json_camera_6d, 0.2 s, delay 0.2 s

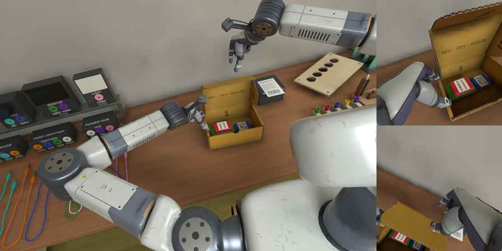R 161 -218 779, -7 70 72, -18 -71 68, 26, tips 15 19 125, 15 75 126, 6 43 74, -10 41 66, -21 39 60. L 63 -16 871, 59 49 64, 14 72 -68, 37, tips 18 -11 127, 16 -81 129, 6 -45 63, -10 -43 56, -22 -42 51. Base. Camera 736, -14 -67 -73
{"right": {"position": [0.161, -0.218, 0.779], "rotation": [-0.982, 0.079, -0.170, -0.175, -0.714, 0.677], "gripper": 0.026, "thumb": [0.015, 0.019, 0.125], "index": [0.015, 0.075, 0.126], "middle": [0.006, 0.043, 0.074], "ring": [-0.010, 0.041, 0.066], "little": [-0.021, 0.039, 0.060]}, "left": {"position": [0.063, -0.016, 0.871], "rotation": [0.798, -0.489, -0.352, 0.140, 0.718, -0.682], "gripper": 0.037, "thumb": [0.018, -0.011, 0.127], "index": [0.016, -0.081, 0.129], "middle": [0.006, -0.045, 0.063], "ring": [-0.010, -0.043, 0.056], "little": [-0.022, -0.042, 0.051]}, "base": [0.000, 0.000, 0.000]}

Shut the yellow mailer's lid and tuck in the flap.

{"right": {"position": [0.178, -0.147, 0.792], "rotation": [-0.990, 0.081, -0.118, -0.139, -0.735, 0.664], "gripper": 0.025, "thumb": [0.015, 0.020, 0.124], "index": [0.015, 0.075, 0.126], "middle": [0.006, 0.044, 0.075], "ring": [-0.010, 0.041, 0.066], "little": [-0.021, 0.039, 0.060]}, "left": {"position": [0.068, -0.004, 0.883], "rotation": [0.802, -0.492, -0.338, 0.146, 0.711, -0.688], "gripper": 0.036, "thumb": [0.016, -0.011, 0.127], "index": [0.016, -0.083, 0.129], "middle": [0.006, -0.044, 0.063], "ring": [-0.010, -0.043, 0.056], "little": [-0.021, -0.041, 0.052]}, "base": [0.000, 0.000, 0.000]}
